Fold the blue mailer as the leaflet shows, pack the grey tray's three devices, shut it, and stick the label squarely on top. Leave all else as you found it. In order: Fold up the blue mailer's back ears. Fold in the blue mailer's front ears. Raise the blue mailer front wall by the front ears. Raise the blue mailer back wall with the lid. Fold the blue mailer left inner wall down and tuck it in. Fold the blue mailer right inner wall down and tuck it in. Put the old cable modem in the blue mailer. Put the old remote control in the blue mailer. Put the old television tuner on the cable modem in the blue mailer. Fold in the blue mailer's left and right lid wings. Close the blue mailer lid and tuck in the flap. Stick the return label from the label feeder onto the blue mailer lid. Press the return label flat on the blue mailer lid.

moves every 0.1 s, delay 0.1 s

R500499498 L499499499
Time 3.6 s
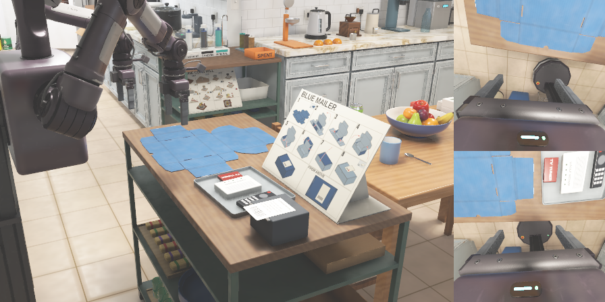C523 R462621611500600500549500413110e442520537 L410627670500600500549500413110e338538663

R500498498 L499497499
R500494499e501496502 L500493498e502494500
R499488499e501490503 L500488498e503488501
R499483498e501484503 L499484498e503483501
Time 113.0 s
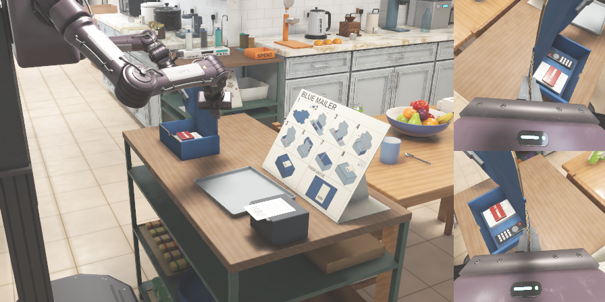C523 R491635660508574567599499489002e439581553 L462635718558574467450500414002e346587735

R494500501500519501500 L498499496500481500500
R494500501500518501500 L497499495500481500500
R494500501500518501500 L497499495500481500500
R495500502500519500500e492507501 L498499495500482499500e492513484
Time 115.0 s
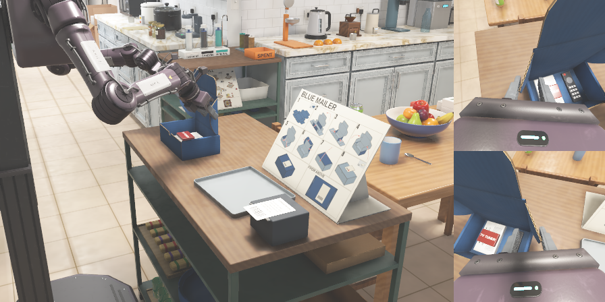C523 R487635661542574552578500438042e429589551 L461635714567574502503500400042e337596723

R501499489500481500500 L492499507500519500500
R498499478500481500500 L481499511500518500500
R494499469500483500500e504479476 L472499516500517500500
R497499468500488500500 L473499519500512500500
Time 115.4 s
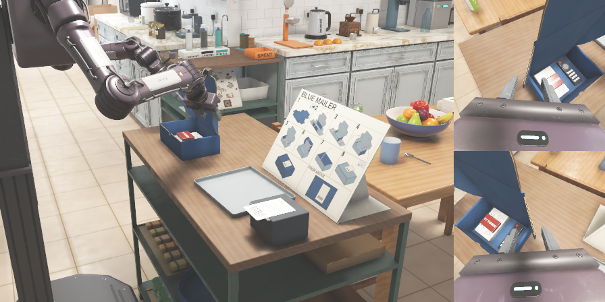C523 R488635654525574562593500463050e432581543 L455635719565574483474500403050e333591731

R505499472500493500500 L482499522500507500500
R525500481 L500500531
R542501492 L520500538
R540501514 L536500523
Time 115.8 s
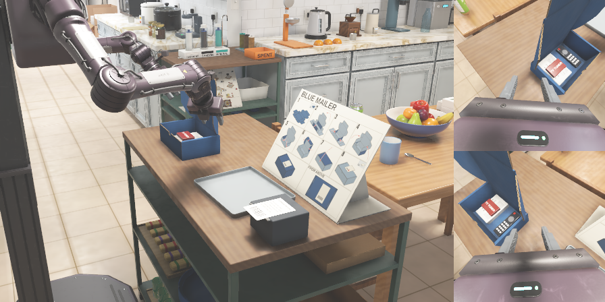C523 R495635643519574564596500472050e435578543 L451635731563574477465501406050e336587735

R528500530 L541500503
R513498522500500500500 L526499496
R501497507
hold
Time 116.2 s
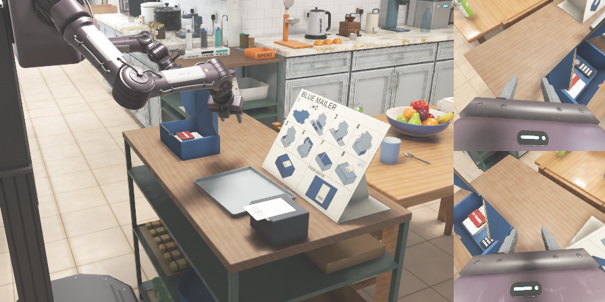C523 R506635652518574564596501472050e441579552 L465635734562575477465500406050e347587735

hold
hold
hold
R502501501 L502501501
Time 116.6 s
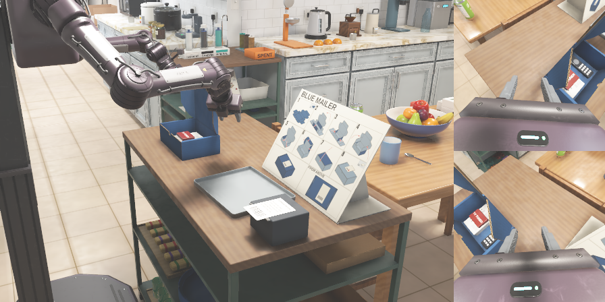C523 R505635652519574564596500472050e441580553 L464635734563574477465500406050e347587735

R501501500 L501501501
hold
hold
hold
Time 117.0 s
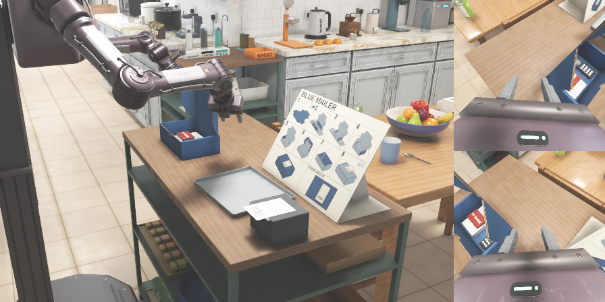C523 R506635652519574564596500472050e441580553 L465635734563574477465500406050e347587735

R499499500
R496501502502500500500 L498501496499500498500
R484504506507500498500 L495504482497500493500
R475506508510498497500 L493506471496501490500
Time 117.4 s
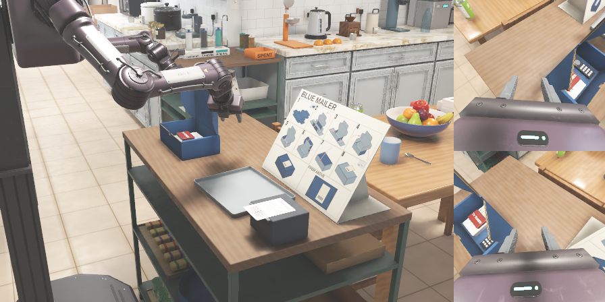C523 R504636653519572566596501472050e438581551 L464636733565572476465500406050e344589733

R478503507508494497500 L494503476497506493500
R488499507504490498500 L498500485498511496500
R494500510502486500500 L504500489499514498500
R495501513502483500500 L507501489499517498500
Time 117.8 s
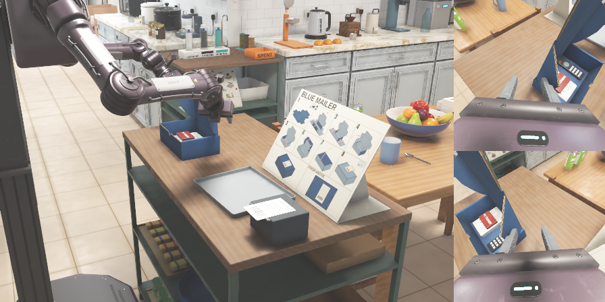C523 R496637656513565575599500483050e437582551 L463637723568565466455500411050e344590732

R494500514502482500500 L507500488498518498500
R493500513502482500500 L506500487498518499500
R493499513502481500500 L506499486499518499500
R494499514502483500500 L507499486499516499500
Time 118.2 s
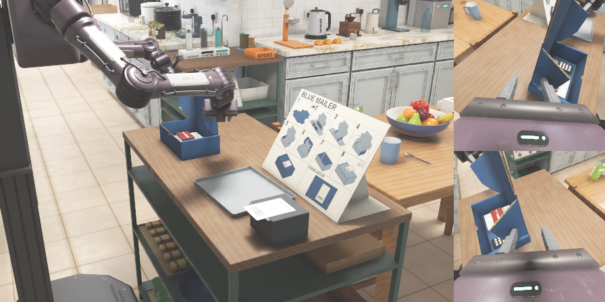C523 R495638662494563578600500507050e443580559 L466638719559563449435500424050e354586734

R494498514501489500500 L507499487500511499500
R493499513500496500484 L506499487500505499484
R492499511500503500500 L504499486500497500500
R492499511500508500500 L503498487501491500500
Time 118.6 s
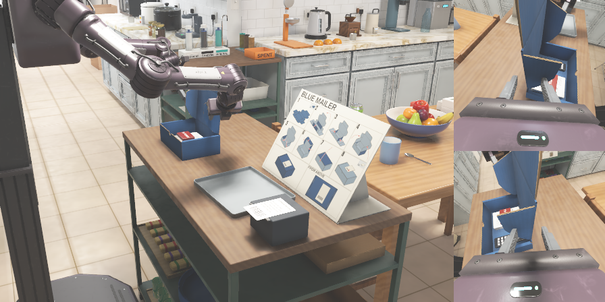C523 R493638668481561577597500524050e448578568 L470638713550561439423500436050e364584734

R493499510500513500500 L503499488501487500500
R493499511500515500500 L505499489500485500500
R494499512500515500490 L507499490499485499485
R497499513500514500500 L508500491499487499500
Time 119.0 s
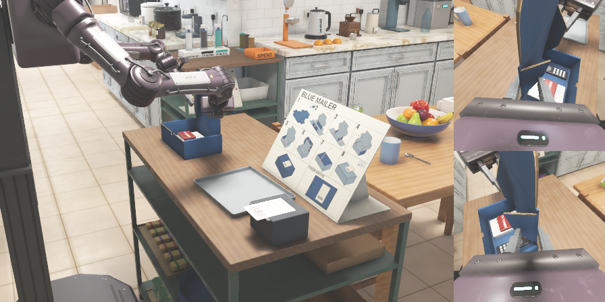C523 R490637672493562579600500508035e443582564 L472637709559562449435500424034e357589731

R499500510501511500500 L506500493500490500500
R498499507501507500500 L505499495500493500500
R497499505 L505499495
hold
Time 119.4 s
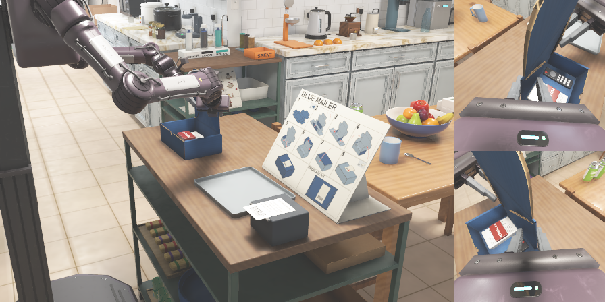C523 R491637675508562578600499490028e439586562 L474637708566562458447500415030e353592728

hold
hold
R493499504501499501494
hold
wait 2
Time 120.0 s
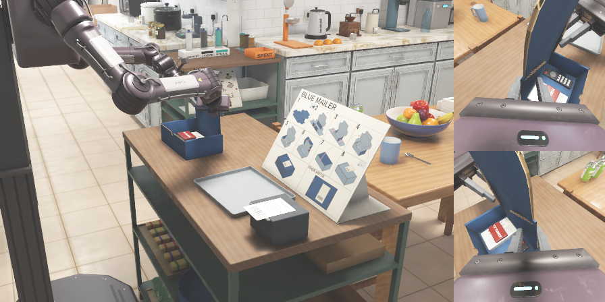C523 R492637675508562578599500490028e439586562 L474637708566562458447500415030e353592728

L503499496499498499500
hold
hold
hold
R498500503501494501518 L499499501499499499514
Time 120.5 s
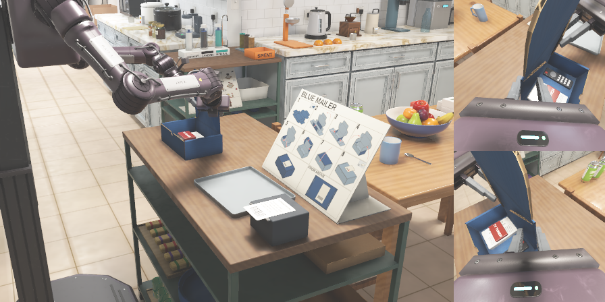C523 R491637675507562578600500491026e439586562 L474638708566562458446500416030e353592728

R500500500501488500500 L495499506499502499500
R503500493500487500500 L492499511500506499500
R506499483500489500500 L488500517500509499500
R511499472500493500500 L482500525500506500500
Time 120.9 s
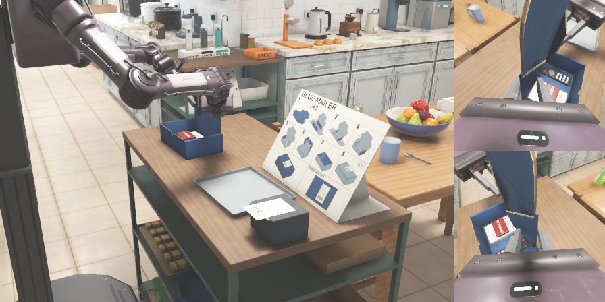C523 R493637673493561579600500508044e445581566 L471638711563562453440500420044e354589731

R514497465500498499490 L481499532500502500490
R504486469500499493500 L491499523500502500500
R492474477501498486500 L502499510500503500500
R487470481501497484500 L508499504500504500500
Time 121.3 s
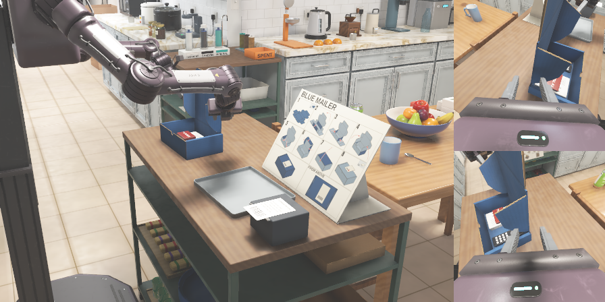C523 R497635662493562578599495513044e445578559 L466638722561562450436500423041e353586735

R486470482501497483500 L509499504500505500500
R486471485501497483500 L510500505500504500500
R486471489501497484500 L509500505500504500500
R487473498501497484500 L508500504500504500500
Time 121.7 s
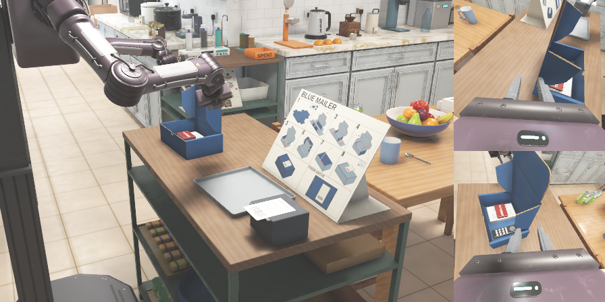C523 R491622653505561579594470517034e438574542 L471638724557561446431500427034e362582736

R487476507501497483500 L508500504501504500500
R486479515501497483500 L509500503500504500500
R487481521501497483500 L510500502500504500500
R488481524501497484500 L510500499500504500500
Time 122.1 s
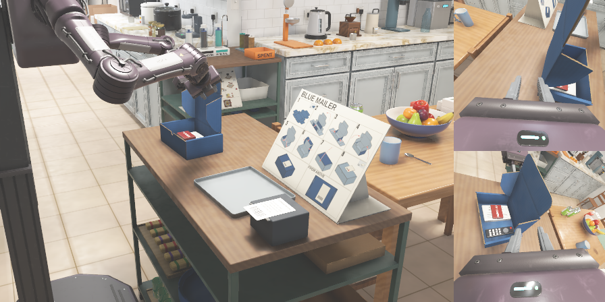C523 R485611656517557581582446520034e434571535 L475638726554561442427500432034e373577735

R487481525501497484500 L509499496500504500500
R487482529501497483500 L508498493
R486485534501497484500 L506498491501501500500
R486491540501498487500 L503498489
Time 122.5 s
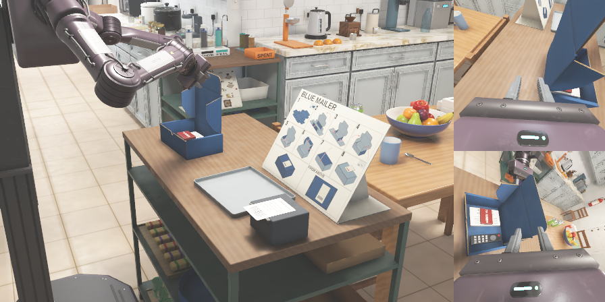C523 R480603668527550583565427523034e435575539 L480639725550561439423500436034e385569732

R487498545500499490500 L502498488
R489501547500499493500e508519541 L502499487
R490502547501499494500e507516542 L502499487
R490502547501499493500 L503498487
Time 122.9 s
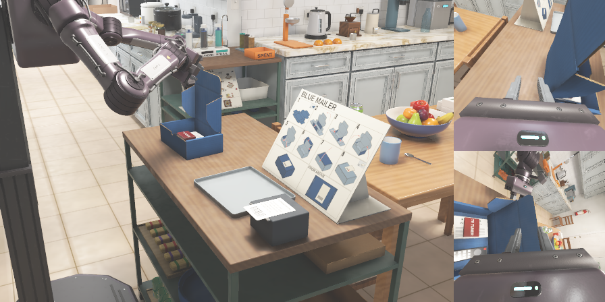C523 R475602687532544584551418524034e437584554 L483639720550562439423500437034e386570730

R489503542500499494500 L502499488
R492501525500499497500 L500498491
hold
R499499498
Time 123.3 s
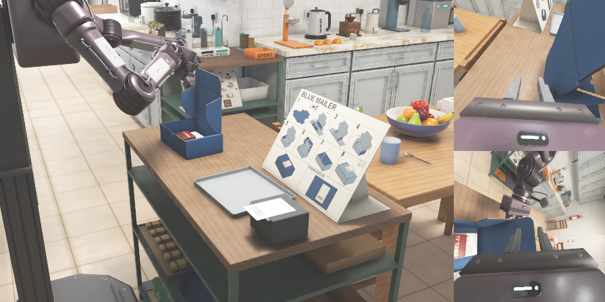C523 R471603705534541585544414525034e438589569 L485639716550562439423500437034e385572729

hold
hold
hold
hold
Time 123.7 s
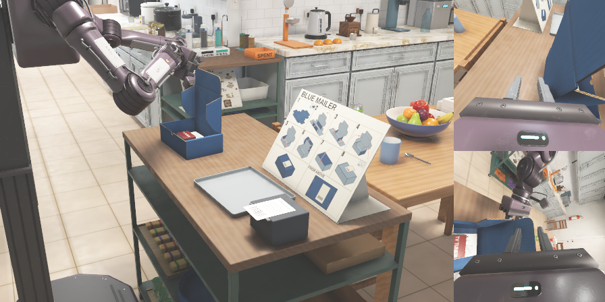C523 R471603704534541585544414524034e438589569 L485638716550562439423500437034e385572729

R498499498
hold
R498498498
hold
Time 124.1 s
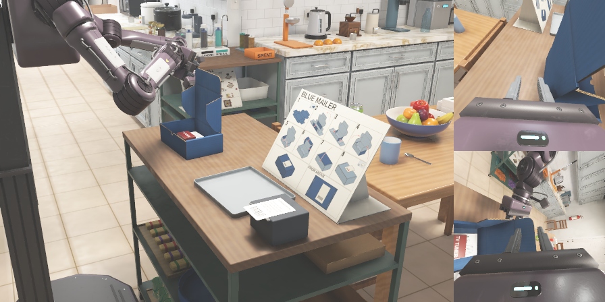C523 R470603704534541585544414524034e438589569 L485638716550562439423500437034e385572729

hold
R502503503 L495499499
R505505507500498499500 L492499500500499500500
R505506509 L491500501500498500500
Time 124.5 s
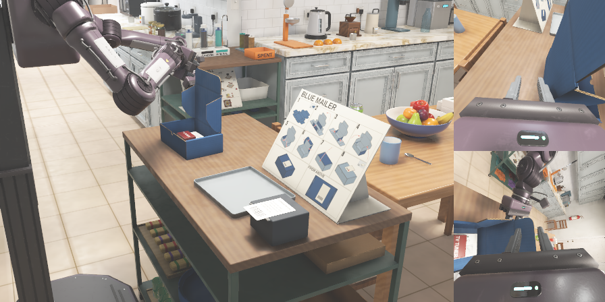C523 R471604705533541585544414524034e438589570 L484638716550562439423500436034e383574730

R505506509500498500500 L491500502500498500500
R506506507
R506506504501500499500 L497498499
R501507499503500495500
